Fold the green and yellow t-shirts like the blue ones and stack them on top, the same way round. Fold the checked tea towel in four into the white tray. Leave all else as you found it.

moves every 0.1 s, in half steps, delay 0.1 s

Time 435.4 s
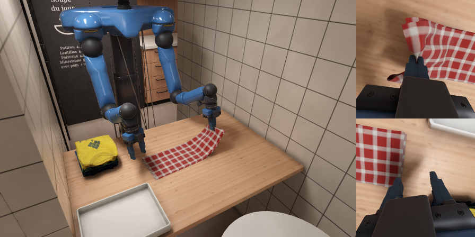C531 R451679458518597482442496418056e402660528 L551679517516597484417505444004e499660582

R445470478487472496500 L465472478496500490500
R449472479487470498500 L462476475497500489500
R452476482487470501500 L461480474497500489500
R454478484486472503500 L460484472499500490500
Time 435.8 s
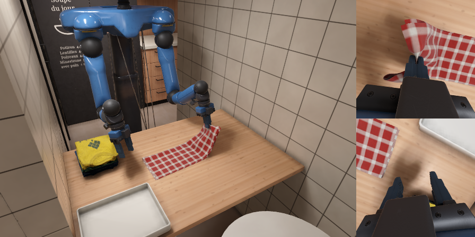C531 R439673454525594478462488408056e397661528 L543673512525595481418510444004e495660581

R455478485486472503500 L457484472499500490500
R458478485486470503500 L452482471497500489500
R459480486486470503500 L448484466499500490500
R462484487486474503500 L444488462497500491500
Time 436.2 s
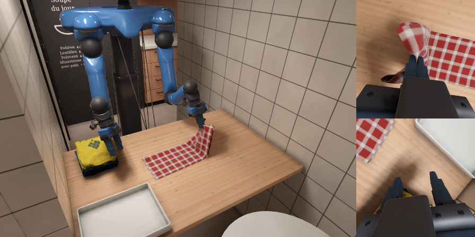C531 R430669450529592473484477404056e393661528 L533670505532593481419517444004e490660578

R468486487489478503500 L440490461499500493500
R479490493493484501500 L440494461502500493500
R489494497496492501500 L441498462
R496498499 L441502462501500499500
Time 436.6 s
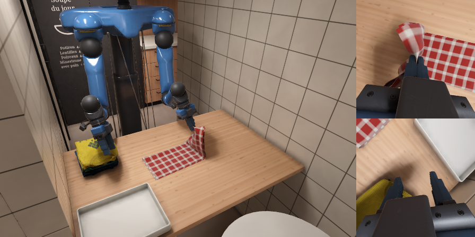C531 R425666449531591471496471404056e391661528 L519668497537591481420521444004e485659574

L441508462
R500498500500500500500 L443514461504500501500
L441520462507498504500
L441522462510498504500
